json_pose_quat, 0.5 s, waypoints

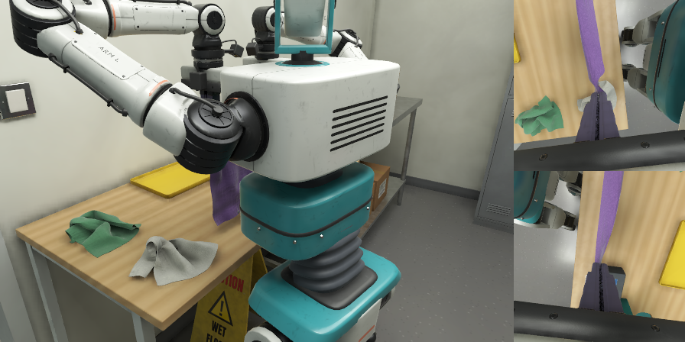R 317 -149 276, 0 0 -100, 98 21 0, 2. L 270 73 277, 0 0 -100, -98 -21 0, 2. Base. Camera -396 549 536, 68 -63 -38, -68 -73 -1
{"right": {"position": [0.317, -0.149, 0.276], "rotation": [0.000, 0.629, 0.777, 0.001], "gripper": 0.002}, "left": {"position": [0.270, 0.073, 0.277], "rotation": [0.002, -0.777, 0.630, 0.000], "gripper": 0.002}, "base": [0.000, 0.000, 0.000]}

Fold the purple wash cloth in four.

{"right": {"position": [0.317, -0.149, 0.277], "rotation": [0.000, 0.627, 0.779, -0.001], "gripper": 0.000}, "left": {"position": [0.268, 0.072, 0.278], "rotation": [0.001, -0.778, 0.628, 0.003], "gripper": 0.001}, "base": [0.000, 0.000, -0.001]}
